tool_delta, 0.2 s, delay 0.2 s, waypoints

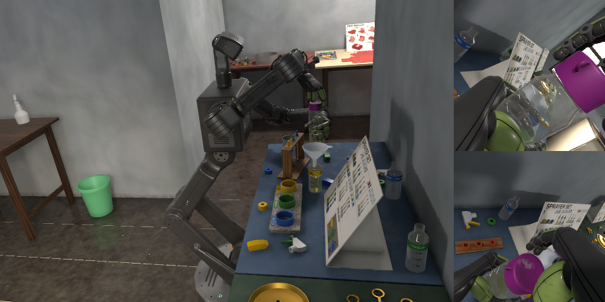R 321 526 1546, 1 100 -1, 48 -2 -87, 81, tips 15 -2 124, 24 94 126, 7 94 125, -10 40 62, -22 40 56. L 298 622 1516, -79 3 -61, -61 -3 79, 25, tips 14 -13 123, 22 -58 126, 5 -47 124, -13 -55 120, -28 -72 109. Base. Camera 1642, -5 41 91, 99 11 0

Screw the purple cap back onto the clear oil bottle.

R501496500505500444501t500500500i500500500m500500500r500500503l500500502 L500500500500500500486t504462491i496531486m500505498r500501500l499502500 B500500500
